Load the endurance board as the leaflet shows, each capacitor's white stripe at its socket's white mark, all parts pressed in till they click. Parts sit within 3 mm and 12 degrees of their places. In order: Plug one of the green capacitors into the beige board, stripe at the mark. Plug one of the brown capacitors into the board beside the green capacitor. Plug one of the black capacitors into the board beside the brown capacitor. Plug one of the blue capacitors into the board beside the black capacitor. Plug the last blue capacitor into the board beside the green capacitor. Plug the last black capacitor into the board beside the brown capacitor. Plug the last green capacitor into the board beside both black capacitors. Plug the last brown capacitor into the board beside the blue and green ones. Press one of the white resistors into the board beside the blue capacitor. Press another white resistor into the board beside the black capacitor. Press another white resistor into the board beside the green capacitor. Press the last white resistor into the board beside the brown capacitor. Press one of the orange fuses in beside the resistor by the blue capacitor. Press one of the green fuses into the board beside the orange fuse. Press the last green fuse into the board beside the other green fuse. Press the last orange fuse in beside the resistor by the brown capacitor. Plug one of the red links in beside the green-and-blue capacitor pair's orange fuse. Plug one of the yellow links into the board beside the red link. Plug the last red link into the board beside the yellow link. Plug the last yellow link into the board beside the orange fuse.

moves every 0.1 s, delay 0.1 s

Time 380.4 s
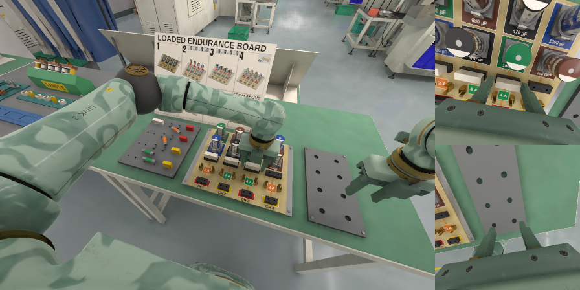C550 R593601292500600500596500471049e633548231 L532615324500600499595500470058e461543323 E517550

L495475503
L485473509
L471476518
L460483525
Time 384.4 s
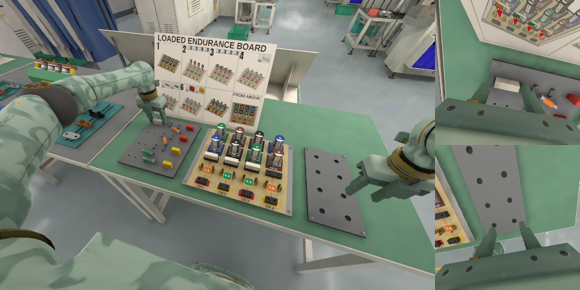C550 R593601293500600500596500471049e633548231 L436620386501600500596499471058e414550319 E517550

L500499500500500499460
L499499500500500499460
L500500499500500500460
L500500499500500500490
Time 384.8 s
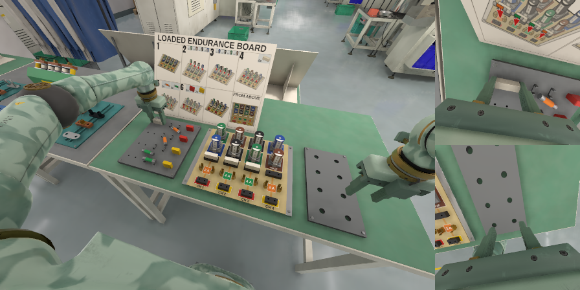C550 R593601293500600500596500471049e633548231 L436620386502600500596499471047e414550319 E517550

L500499500500500500490
L500495500500500500490
L500490500
L500481499
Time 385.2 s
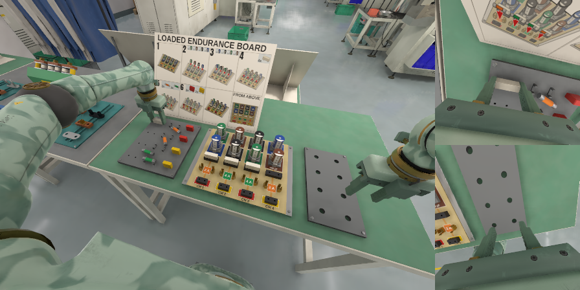C550 R593601292500600500596500471049e633548231 L436618386502600500596499471047e413550318 E517550

L503473498e493484498
L511466493e492480499
L521463487
L533469480
